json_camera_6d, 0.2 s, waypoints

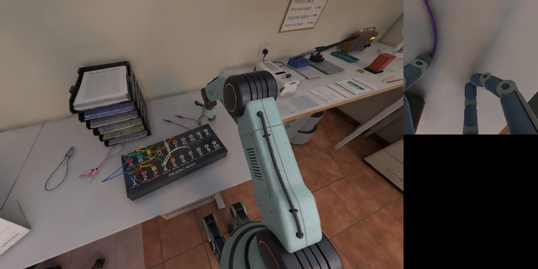R 48 -103 893, 3 39 92, 87 -47 17, 41, tips 0 -69 146, 7 4 147, -8 4 147. Base. Camera 1394, 0 -62 -79
{"arm": {"position": [0.048, -0.103, 0.893], "rotation": [-0.495, -0.795, 0.350, 0.868, -0.467, 0.167], "gripper": 0.041, "thumb": [0.000, -0.069, 0.146], "index": [0.007, 0.004, 0.147], "middle": [-0.008, 0.004, 0.147]}, "base": [0.000, 0.000, 0.000]}

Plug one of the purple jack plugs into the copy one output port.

{"arm": {"position": [0.068, -0.103, 0.893], "rotation": [-0.529, -0.783, 0.328, 0.848, -0.498, 0.179], "gripper": 0.039, "thumb": [0.000, -0.066, 0.147], "index": [0.007, 0.004, 0.146], "middle": [-0.008, 0.005, 0.146]}, "base": [0.000, 0.000, 0.000]}
